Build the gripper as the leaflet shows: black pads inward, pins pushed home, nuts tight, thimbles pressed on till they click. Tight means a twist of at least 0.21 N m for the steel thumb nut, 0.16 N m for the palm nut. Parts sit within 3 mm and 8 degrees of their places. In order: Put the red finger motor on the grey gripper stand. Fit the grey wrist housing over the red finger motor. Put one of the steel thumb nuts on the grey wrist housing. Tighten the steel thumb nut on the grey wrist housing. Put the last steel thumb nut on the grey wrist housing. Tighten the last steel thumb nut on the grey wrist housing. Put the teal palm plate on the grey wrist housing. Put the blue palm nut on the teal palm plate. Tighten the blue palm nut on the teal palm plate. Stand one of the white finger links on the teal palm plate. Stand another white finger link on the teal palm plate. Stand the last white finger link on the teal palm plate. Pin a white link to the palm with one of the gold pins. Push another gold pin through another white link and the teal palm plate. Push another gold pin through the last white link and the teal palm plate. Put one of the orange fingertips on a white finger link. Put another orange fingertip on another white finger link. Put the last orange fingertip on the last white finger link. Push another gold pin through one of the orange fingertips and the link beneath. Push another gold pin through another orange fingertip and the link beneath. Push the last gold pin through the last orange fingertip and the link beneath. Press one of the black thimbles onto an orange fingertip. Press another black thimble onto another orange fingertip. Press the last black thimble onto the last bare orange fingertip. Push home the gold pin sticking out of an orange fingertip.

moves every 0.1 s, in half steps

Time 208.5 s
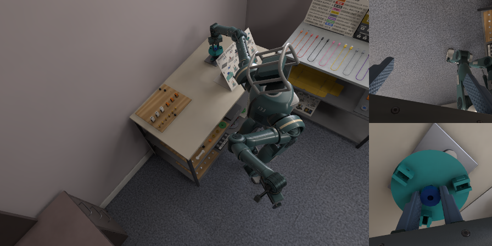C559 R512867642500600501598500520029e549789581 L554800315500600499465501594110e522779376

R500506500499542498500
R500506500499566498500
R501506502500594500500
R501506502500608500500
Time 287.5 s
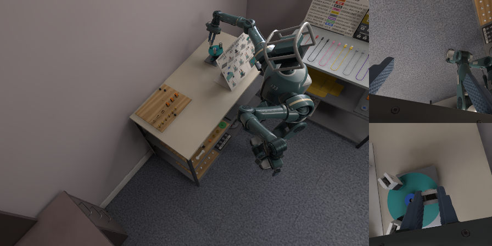C559 R502853649468587463424500565022e572800616 L562800353500600499478501598110e539779417

hold
hold
hold
R501498502
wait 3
R497500499
R497502499501500497500
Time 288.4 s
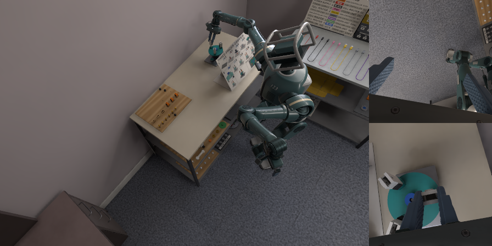C559 R502852649468587463424500565022e572800616 L562800353500600499478501598110e539779417

hold
R499500498
hold
hold
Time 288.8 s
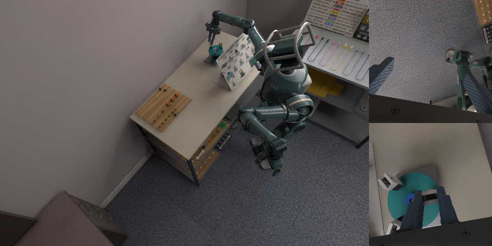C559 R502852649469588464424500565022e571800616 L562800353500600499478501598110e539779417

hold
R500506500
R500510500
R500512500
R500512500
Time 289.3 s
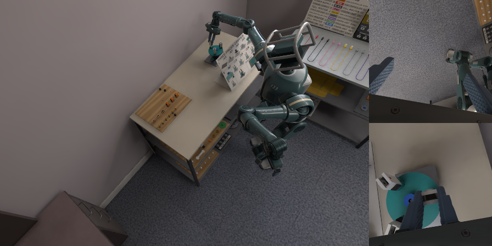C559 R502854649469588464424500565022e571800616 L562800353500600499478501598110e539779417

R500512500
R500512500
R501512502
R500510500
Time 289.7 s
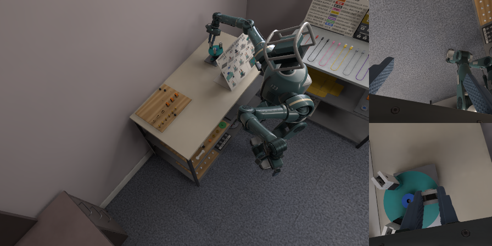C559 R502857649469588464424500565022e571801616 L562800353500600499478501598110e539779417

R500508500
hold
hold
hold
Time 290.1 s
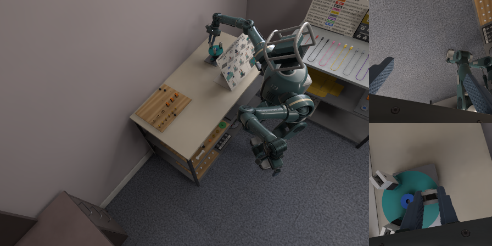C559 R502858649469588464424500565022e571801616 L562800353500600499478501598110e539779417

R500502500500500500515
R500502500500500500508
hold
hold
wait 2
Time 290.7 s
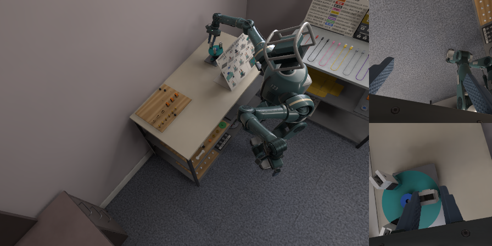C559 R502858649469588464424500565030e571801616 L562800353500600499478501598110e539779417

R504488507
R509474511
R511464514
R511458514
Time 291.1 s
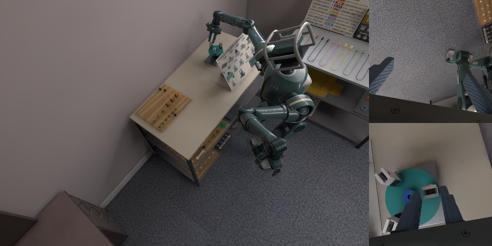C559 R503853651469588464424500565030e571800616 L562800353500600499478501598110e539779417

R507442507
R501430502500500500493
R499434498
R499452498
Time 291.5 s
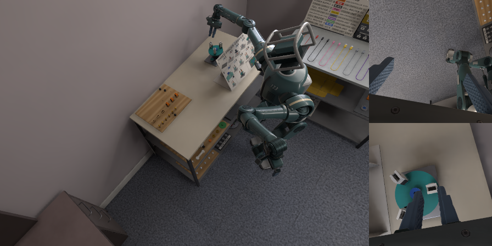C559 R504840652468588464424500565023e570799616 L562800353500600499478501598110e539779417

R499474498
hold
hold
hold
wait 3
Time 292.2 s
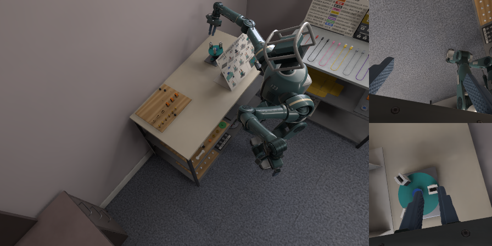C559 R504837652469588463424500565023e570799616 L562800353500600499478501598110e539779417

R496502498501502497500
R491506494501504494500
R485512491502506492500
R478516488501510487500
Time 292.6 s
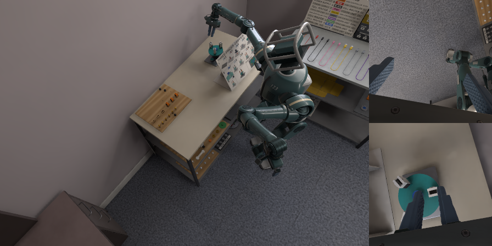C559 R502838650472589465427503568023e569799615 L562800353500600499478501598110e539779417

R470520483504512483500
R464524478506514480500
R459528474508518479500
R455530470509522477500
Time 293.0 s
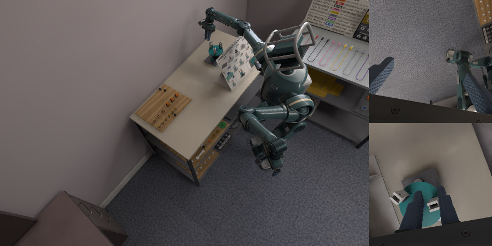C559 R495843646480594471435510575023e562800613 L562800353500600499478501598110e539779417

R451530465514524477500
R446532461517526478500e457500480 Le500500500
R443532458519528478500
R438530454523530480500
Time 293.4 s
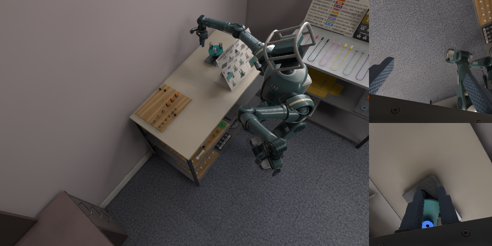C559 R482851637494599487455509589023e552801609 L562800353500600499478501598110e539779417

R436530448527532483500
R433528443530532488500
R430524438532532494500e446500463
R426522433533532500500e447496458
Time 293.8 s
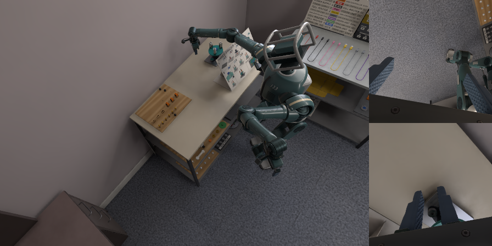C559 R467856625501600510477491597023e541802602 L562800353500600499478501598110e539779417

R424516430536532508500
R424514422537532514500
R425510415535530521500
R425506408532526527500e451498446
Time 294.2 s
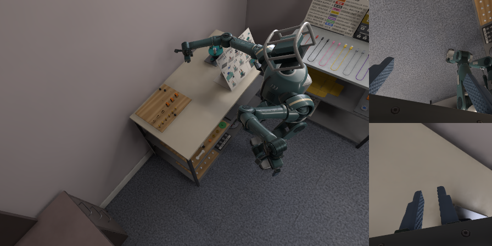C559 R451859608495593536501464593023e529802591 L562800353500600499478501598110e539779417

R427502404530522533500e455494444
R428498399526520538500e460496440
R431496392520516542500e461500439
R437492386515512545500e464496440
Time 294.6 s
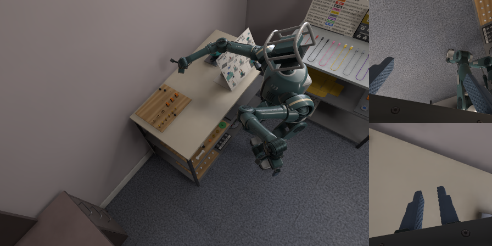C559 R436859585476581553525452584023e520801578 L562800353500600499478501598110e539779417

R444492382511508547500e468496439
R449490379507504548500e472496442
R455490377501500547500e476498440
R463490379497498544500e481496441
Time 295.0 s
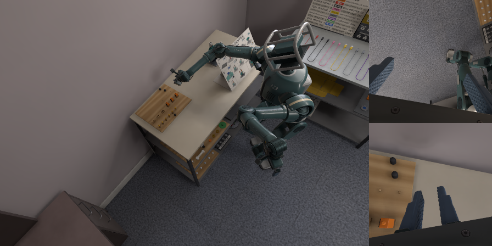C559 R425857559452566557542460582023e515801565 L562800353500600499478501598110e539779417

R470492382494496542500e482498442
R477492386490494540500e487498449
R485494391489492535500e492496453
R490494399487490532500e492496458
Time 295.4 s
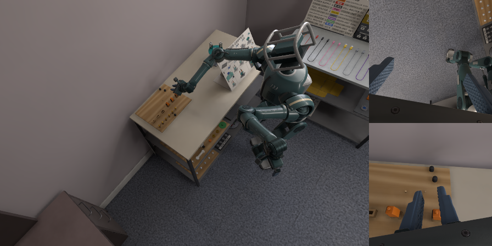C559 R420855535432553550547478586023e512800554 L562800353500600499478501598110e539779417

R493494407487490527500e495496463
R496496419488492522500e497500466
R500496429487492518500e497498469
R503500441490492514500e498496475
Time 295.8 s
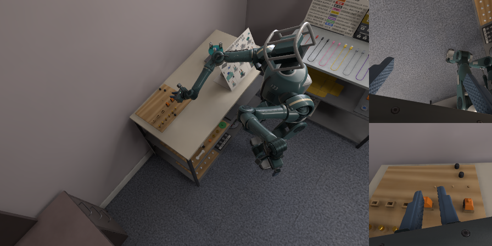C559 R420854519421546541543493590023e511800546 L562800353500600499478501598110e539779417

R501498454491494513500e500496481
R500498467494494509500
R503500482
R502500492498498501500
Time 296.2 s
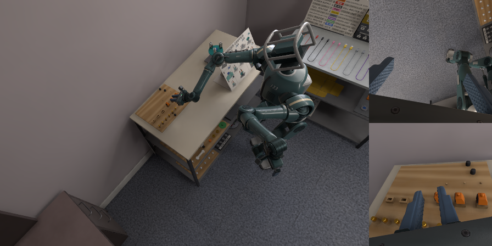C559 R420854513418543537540499591023e511799543 L562800353500600499478501598110e539779417

hold
hold
R498526501500502500500
R498556501
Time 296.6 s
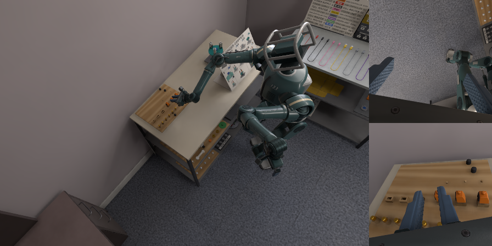C559 R420858512418543537541499591023e511801542 L562800353500600499478501598110e539779417

R498588501
R498602501
R502592499
R502564499
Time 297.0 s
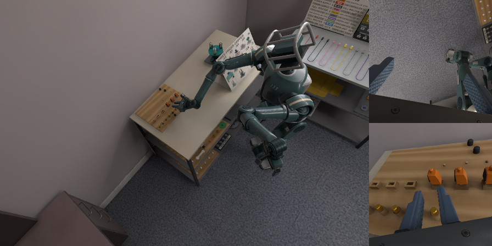C559 R420877513418543537541499591023e512814536 L562800353500600499478501598110e539779417

R500532500
hold
R500500500
hold
R500502500
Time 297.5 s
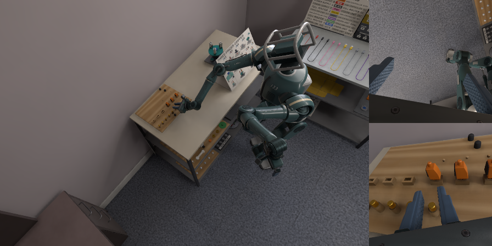C559 R420879513418543537541499591023e512817535 L562800353500600499478501598110e539779417

R502510496
R507520493
R507522493
R502516496
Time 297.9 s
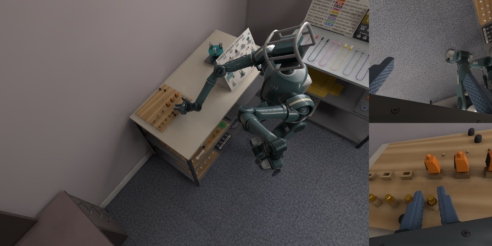C559 R421883511418543537541499591023e513819533 L562800353500600499478501598110e539779417

R499508498
hold
hold
R501500502500500500484
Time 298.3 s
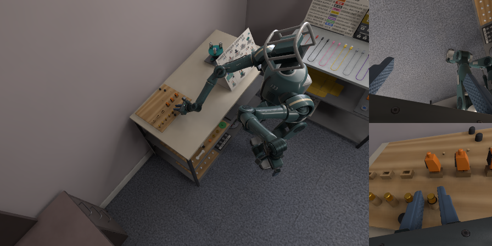C559 R421884511418543537541499591023e513820533 L562800353500600499478501598110e539779417

hold
hold
hold
hold
hold
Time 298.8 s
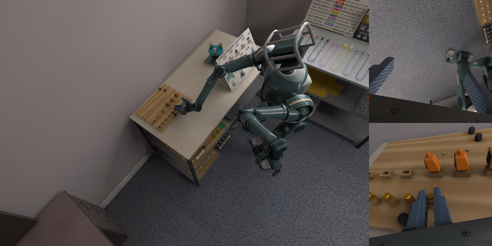C559 R421884512418543537541499591011e513820533 L562800353500600499478501598110e539779417

R500484500
R501468502
R506460513499500498500e488456526
R515462531498500494500e488452548
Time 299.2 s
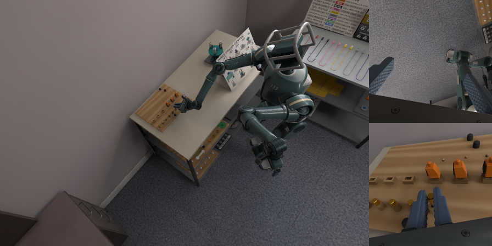C559 R421879512418544537541499591011e512815536 L562800353500600499478501598110e539779417

R532466561496500483500e493440585
R548472583493500471500
R560476602491500463500
R566482607489498457500
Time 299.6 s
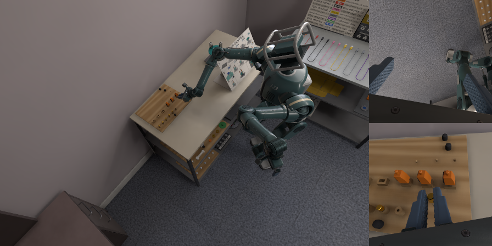C559 R433872531429562534540495592011e513802558 L562800353500600499478501598110e539779417

R568486611488496455500
R570488610488496455500
R570488610489498457500e558470598
R569488608489498457500e564478590
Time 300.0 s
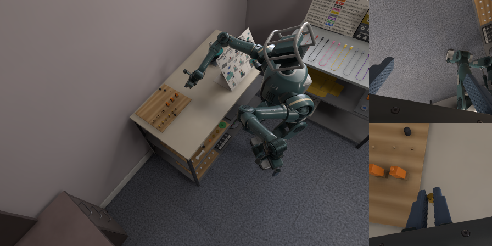C559 R448869554452583526536491593011e524794583 L562800353500600499478501598110e539779417

R570490610488496458500e566488581
R571490611488496458500
R571490611488496458500
R571492611488496458500
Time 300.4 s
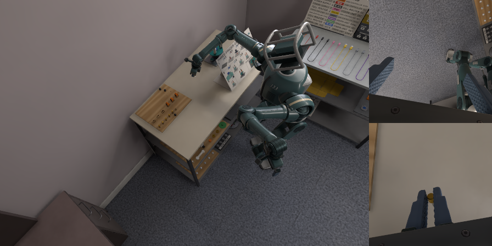C559 R463867577478596517530491595011e538793599 L562800353500600499478501598110e539779417

R571492611488496458500
R571492611487496461500
R570492610486496459500
R570492610486496459500
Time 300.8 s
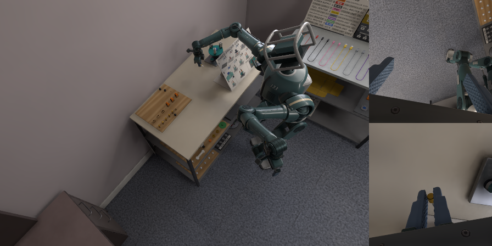C559 R478865601507600506525493597011e547795606 L562800353500600499478501598110e539779417

R572494609486494459500
R572496609486494459500
R569502605486496459500
R561506596487496465500
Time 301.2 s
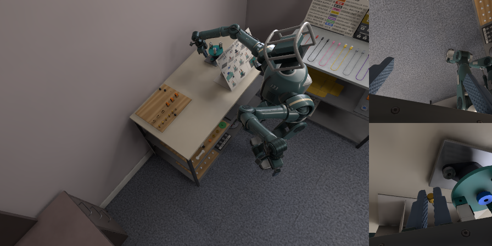C559 R493864623535593495520498598011e545797605 L562800353500600499478501598110e539779417

R543514572492498477500
R526518545497498488500
R512512523
hold
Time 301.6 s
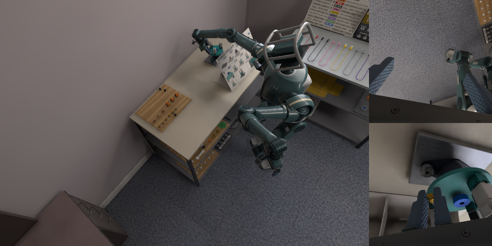C559 R499867632543590493519499598011e539801600 L562800353500600499478501598110e539779417

hold
hold
R502504499
R504508500
R504510500
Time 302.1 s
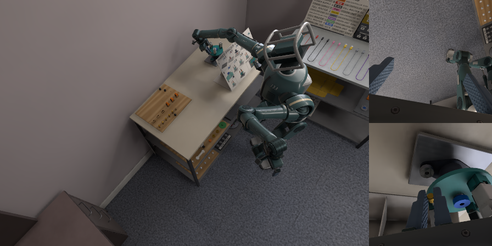C559 R499867632543590493519499598011e540801601 L562800353500600499478501598110e539779417

R504508500
R503504501
hold
hold
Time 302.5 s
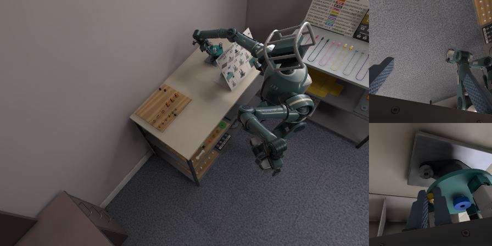C559 R500868632543590493519499598011e540801601 L562800353500600499478501598110e539779417

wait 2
R502500499
R506500498
R511500498
R513500499
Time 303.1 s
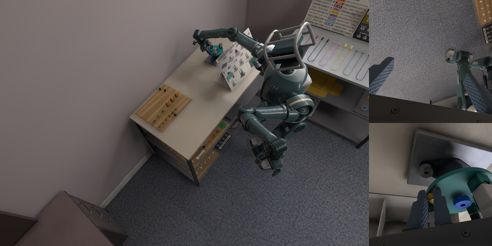C559 R501868632543590493519499598011e542801603 L562800353500600499478501598110e539779417

R513500499
R512502500
R498502501
hold
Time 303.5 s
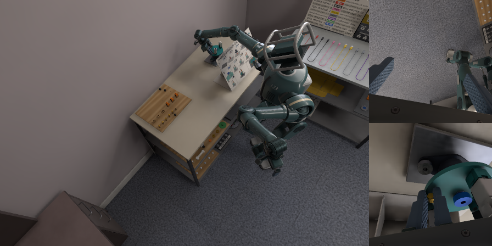C559 R502868631543590493519499598011e544800604 L562800353500600499478501598110e539779417

hold
hold
hold
hold
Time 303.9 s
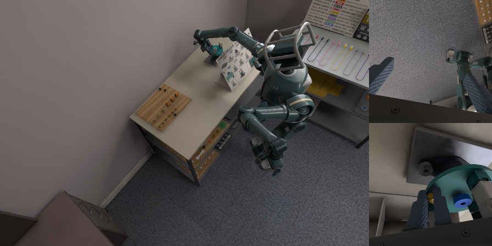C559 R502868631543590493519499598011e543800604 L562800353500600499478501598110e539779417

R496502500
R494502502
R491502501
R493502500
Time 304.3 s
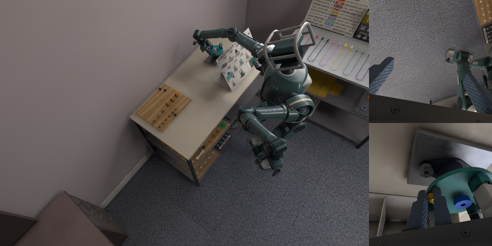C559 R500868632543590493519499598011e542801602 L562800353500600499478501598110e539779417

hold
hold
R497500499
R496500500
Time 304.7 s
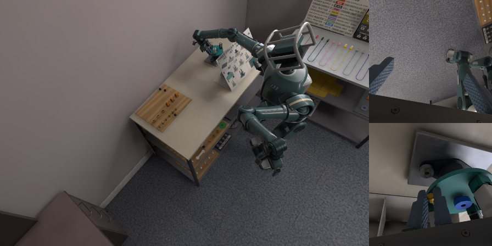C559 R500868632543590493519499598011e541801602 L562800353500600499478501598110e539779417

R496500500499500498500
R497500502
R498500501
hold
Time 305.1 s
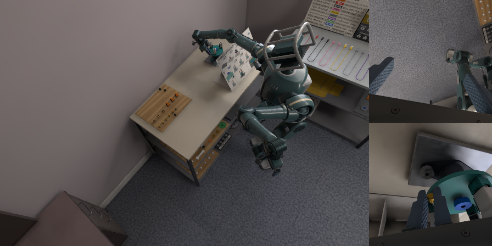C559 R499869632543590493519499598011e539802600 L562800353500600499478501598110e539779417

hold
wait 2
R502500499
R506500498
R511500498
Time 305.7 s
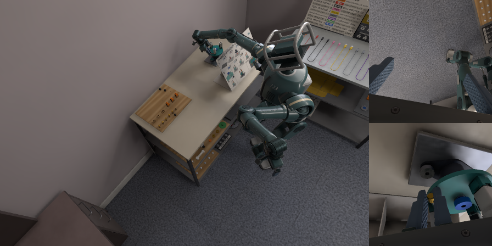C559 R499869632544590493519499598011e540802601 L562800353500600499478501598110e539779417

R513500499
R512500500
R512500500
R512500497
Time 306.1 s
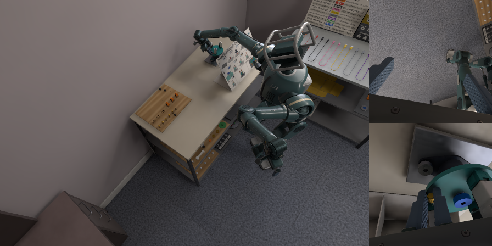C559 R502868631544590493519499598011e544800604 L562800353500600499478501598110e539779417

R512500497
R511500498
R506500498
hold
